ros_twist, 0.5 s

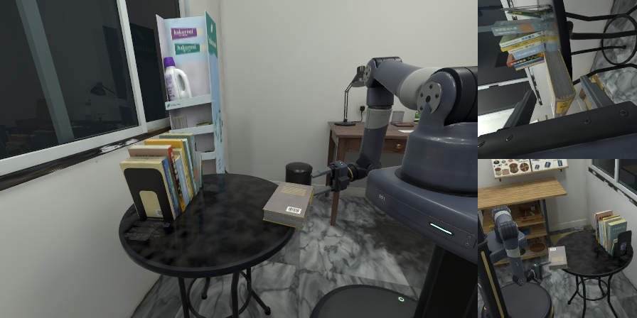R 131 -342 36, 97 -7 -22, -23 -16 -96, 75. Base. Camera 589 306 390, -24 -92 -31, -96 26 -4

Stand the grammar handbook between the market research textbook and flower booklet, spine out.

twist: {linear: {x: 0.021, y: 0.093, z: -0.025}, angular: {x: 0.31, y: -0.42, z: 0.06}}
gripper: {position: 0.075}
cmd_vel: {linear: {x: 0.000, y: 0.000}, angular: {z: 0.000}}
